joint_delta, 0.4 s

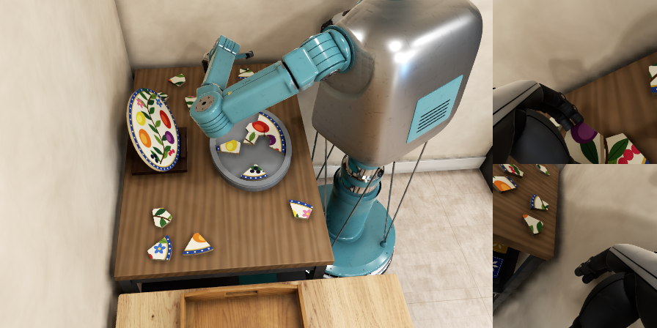R joints 11 30 -17 143 31 -93 10, 366 -165 117, 0 0 -100, 85 52 0, 96, tips 15 -12 123, 21 106 124, 4 106 125. L joints 37 61 -45 118 35 -65 48, 483 291 83, 1 1 -100, -100 6 -1, 57, tips 16 -6 125, 24 -78 125, 6 -79 125. Torso joints 299. Base. Camera -543 906 1107, 50 -37 -78, -58 -82 2

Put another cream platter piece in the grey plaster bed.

R502500500501500498501500t500500500i500500500m500500500 L458526461645452488534485t501489500i499505500m500504500 T499 B500500500
